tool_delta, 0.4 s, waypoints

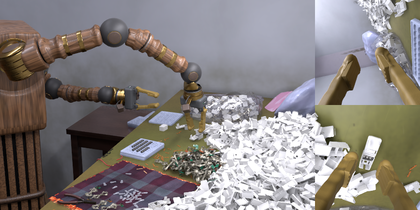R 130 663 1756, 10 99 13, -81 0 59, 28. L -18 625 1951, 93 0 -36, 0 100 0, 24. Camera 714, 0 31 95, 100 1 0

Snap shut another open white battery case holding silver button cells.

R493502536500500502500 L500500500
